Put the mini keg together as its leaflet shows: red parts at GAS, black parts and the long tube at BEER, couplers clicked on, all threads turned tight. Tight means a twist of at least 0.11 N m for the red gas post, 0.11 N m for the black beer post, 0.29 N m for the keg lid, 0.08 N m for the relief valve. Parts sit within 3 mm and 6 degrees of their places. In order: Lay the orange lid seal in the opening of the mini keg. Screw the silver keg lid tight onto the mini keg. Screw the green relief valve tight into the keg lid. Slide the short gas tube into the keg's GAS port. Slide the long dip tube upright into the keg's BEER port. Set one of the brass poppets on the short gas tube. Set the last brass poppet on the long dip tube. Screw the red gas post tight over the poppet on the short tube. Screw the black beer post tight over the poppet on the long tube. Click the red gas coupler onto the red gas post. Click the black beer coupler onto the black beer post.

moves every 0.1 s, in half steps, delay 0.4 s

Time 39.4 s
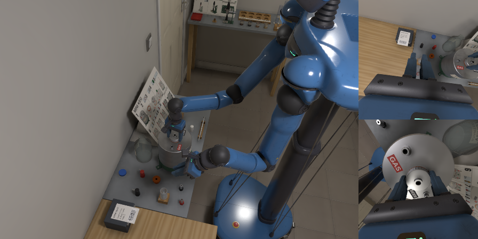C547 R503792489500600500410500543056e578739519 L504753412431571514520500598014e603759432

hold
hold
hold
R500498500500504500510
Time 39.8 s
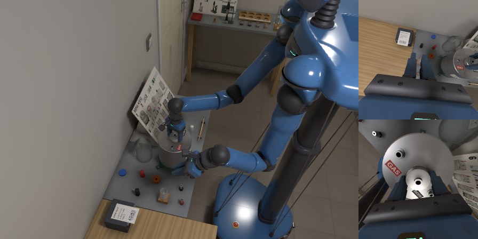C547 R504792490500600500420500560058e578740519 L504753412431571514520500598014e603759432

R500498500500504500508
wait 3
R502500499
R500480500501498502500
R498446501499492506500
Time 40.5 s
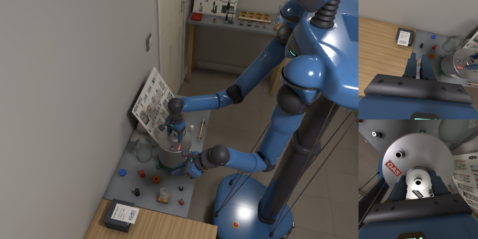C547 R503792490500600500420500561066e578739519 L504753412431571514520500598014e603759432

R498432524500472517500
R498448568505446534500
R499468597512430546500
R500484602520422550500
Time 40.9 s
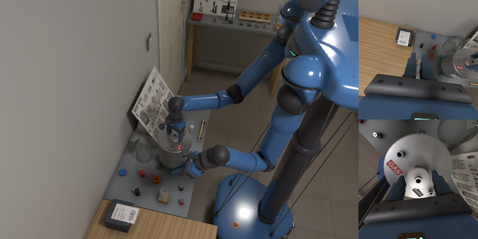C547 R503786489497600500419498559066e578740519 L504753412431571514520500598014e603759432

R501496599527420547500
R498504596536420543500
R498514588543420538500
R502524583549422529500
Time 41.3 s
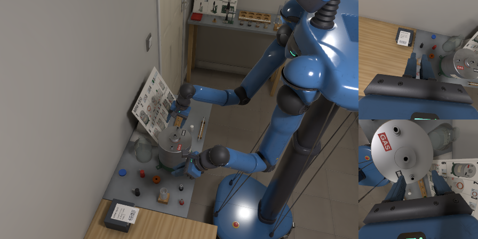C547 R503778507466594499407467512066e594751529 L504753412431571514520500598014e603759432

R505534581554424520500
R505542578557424510500
R508550576556422499500
R510556572554422485500
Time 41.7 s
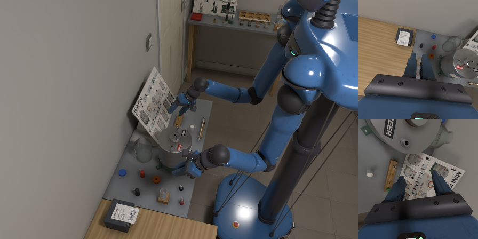C547 R503781527442582497432450446066e612757537 L504753412431571514520500598014e603759432

R513560568551424475500
R514564567546422468500
R516566565539422462500
R520570567531422455500
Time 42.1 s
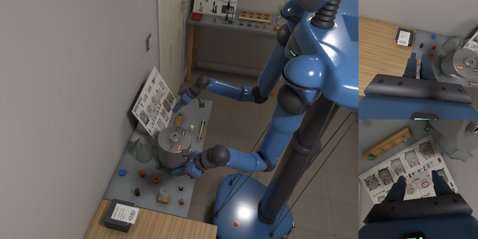C547 R504791544445583496479482404066e615757540 L505753412431571514520500598014e603759432

R520568567524426455500
R517564564515436459500
R515556554508452467500
R511546542505468479500
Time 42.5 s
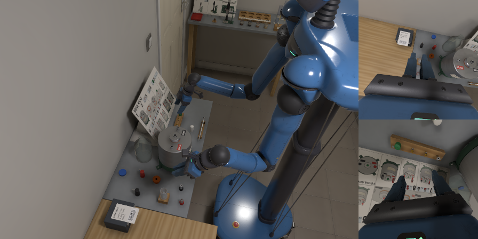C547 R508807559473596498538509408066e602754545 L504753412431571514520500598014e603759432

R507536522502482489500
R503526508502494496500
R501514502
hold
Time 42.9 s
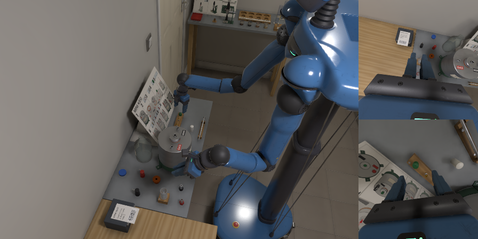C547 R511820571498600499572501430066e588748551 L504753412431571514520500598014e603759432

R500500500500500500500
hold
hold
R500524500500500500470
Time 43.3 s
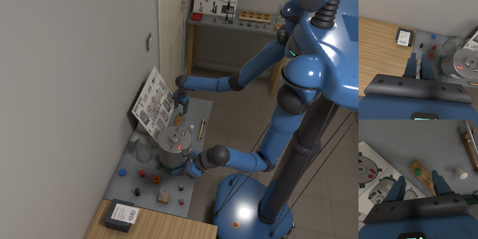C547 R511824572500600500574500432066e586747551 L504753412431571514520500598014e603759432

R498548501
R498546501
R500532500
R502518499
hold
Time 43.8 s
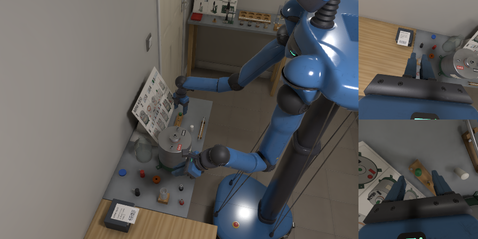C547 R511828572500600500574500432066e584745552 L504753412431571514520500598014e603759432

hold
R500498500
hold
hold
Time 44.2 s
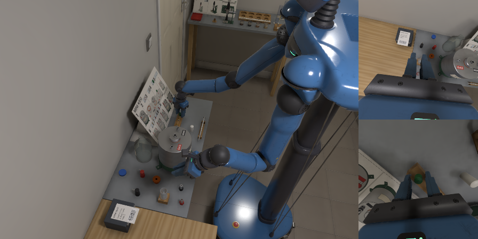C547 R511834572500600500574500432036e582744553 L504753412431571514520500598014e603759432

hold
R500500500500500500464
hold
hold
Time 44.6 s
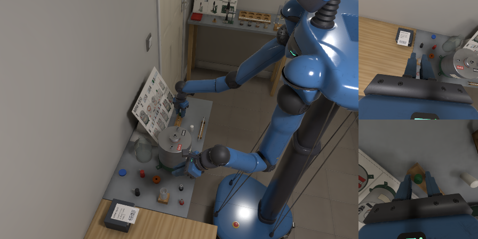C547 R511834572500600500574500432036e582744553 L504753412431571514520500598014e603759432

hold
hold
hold
hold
hold
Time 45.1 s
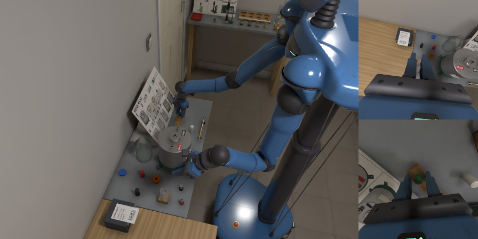C547 R511834572500600500574500432023e582744553 L504753412431571514520500598014e603759432

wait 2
R500474500501496504500
R498446501500490510500
R496424501501480519500
R494412499502470526500
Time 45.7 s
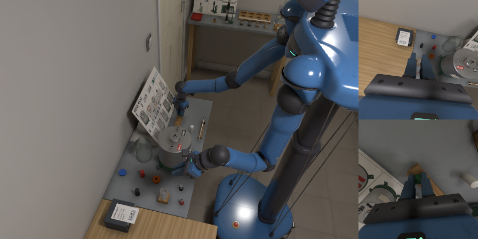C547 R511834572500600500574500432019e582744553 L504753412431571514520500598014e603759432

R492398499505460534500
R489386495509450543500
R487378489516442548500
R486378481523440548500
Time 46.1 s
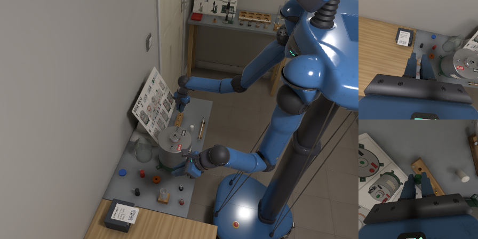C547 R510818573486599500582511444019e594751550 L504753412431571514520500598014e603759432

R486388458531438542500
R485406429538436534500
R485436405539434523500
R486468386543434511500
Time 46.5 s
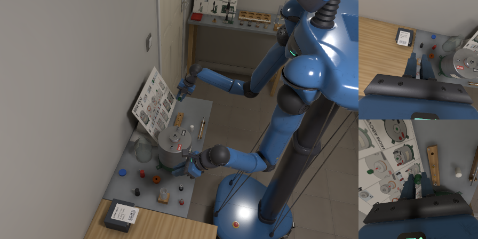C547 R507792570454589498588545484019e609756546 L504753412431571514520500598014e603759432

R488490379543436498500
R491500380543438484500
R494504380539436472500
R498506380534436462500
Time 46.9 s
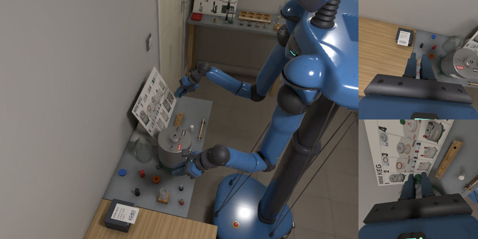C547 R505778550440580497572556541019e614757541 L504753412431571514520500598014e603759432

R500506381528440457500
R501506383520444453500
R501504390512450456500
R502502404508460464500
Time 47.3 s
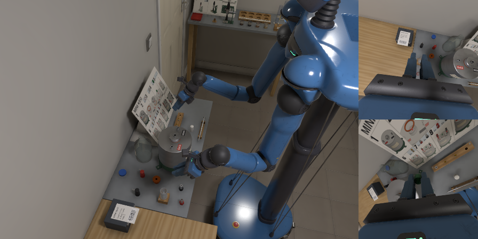C547 R503778523458591498548524585019e602754535 L504753412431571514520500598014e603759432

R502500422504470472500
R501500437501478482500
R500504460500488490500
R500508483499496496500
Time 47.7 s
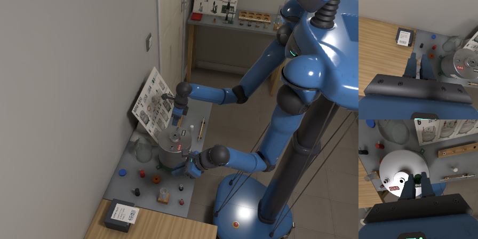C547 R503780499490600500516502599019e582744523 L504753412431571514520500598014e603759432

R499508496
hold
hold
hold
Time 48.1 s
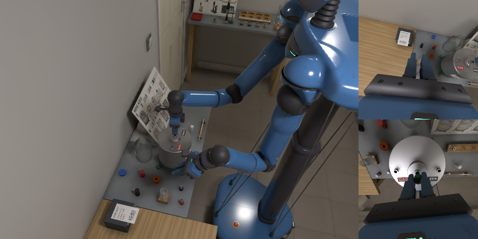C547 R504781490500600500505500600019e576738518 L504753412431571514520500598014e603759432

R500506500
R500514500
R500518500
R500516500
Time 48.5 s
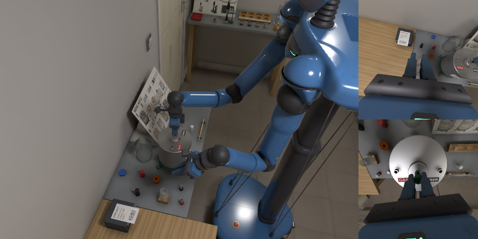C547 R503782490500600500505500600019e576738518 L504753412431571514520500598014e603759432

R500510500
hold
hold
hold
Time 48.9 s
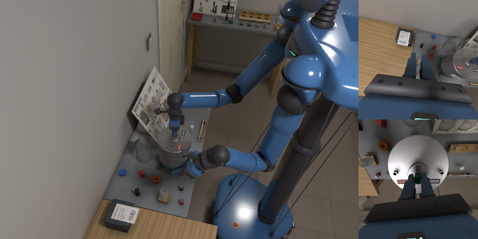C547 R503784489500600500505500600019e577738518 L504753412431571514520500598014e603759432

R500504500500544500500
R499504498500588500500
R499504498500604500500
R498504501498606501500
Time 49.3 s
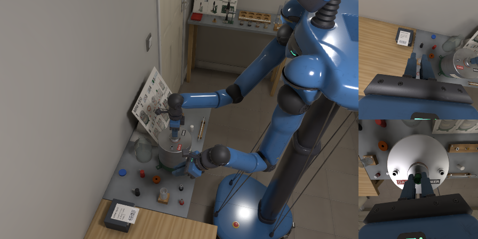C547 R504785490500600500505500600019e577739518 L505753412431571514520500598014e603759432

R498504501498604501500
R498504501500604500500
R500504500500606500500
R500504500500606500500
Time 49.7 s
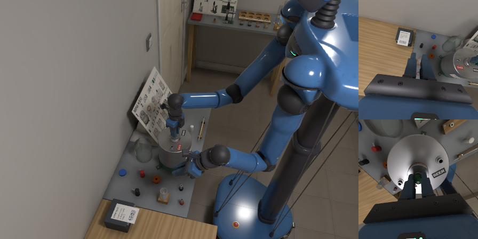C547 R504785489500600500570500571019e577739518 L505753412431571514520500598014e603759432

R500504500500606500500
R500504500500606500500
R500504500500604500500
R500504500500604500500
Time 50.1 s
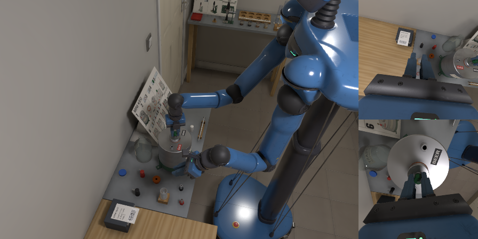C547 R503785489500600500600500499019e577739518 L504753412431571514520500598014e603759432

R500502500500606500500
R500502500500606500500
R500502500500606500500
R500502500500606500500
